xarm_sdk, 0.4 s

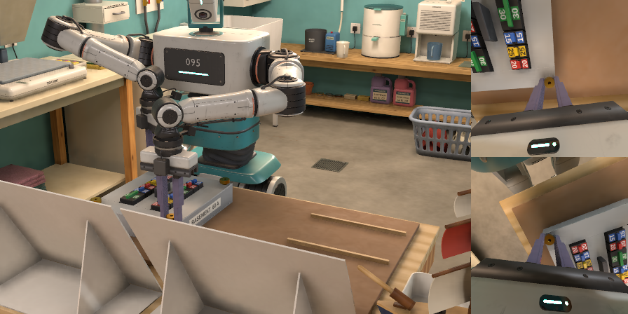R 288 -51 84, 0 0 -100, 49 87 0, 26. L 557 178 83, 0 0 -100, -7 100 0, 25. Base. Camera 1746 979 749, -83 -44 -34, -46 89 -1
right.set_servo_cartesian([287.9, -50.9, 83.6, -180.0, -0.1, 150.8])
right.set_gripper_position(170)
left.set_servo_cartesian([556.6, 177.7, 82.7, 180.0, 0.1, -175.9])
left.set_gripper_position(167)
base.move(0.0, 0.0, 0.0)

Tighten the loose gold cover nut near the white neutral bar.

right.set_servo_cartesian([288.2, -50.6, 82.5, -180.0, -0.1, 114.6])
right.set_gripper_position(3)
left.set_servo_cartesian([556.6, 177.7, 81.7, 179.9, 0.1, -212.6])
left.set_gripper_position(0)
